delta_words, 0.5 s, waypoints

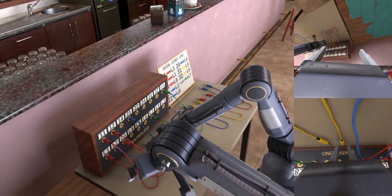R -35 792 931, -65 68 33, -45 0 -89, 26. L -29 506 495, -27 80 54, -89 0 -45, 110. Base. Camera 832, -4 51 86, 100 8 0

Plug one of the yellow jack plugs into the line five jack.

R left 6 down 23 away 5 ccw 2 L left 1
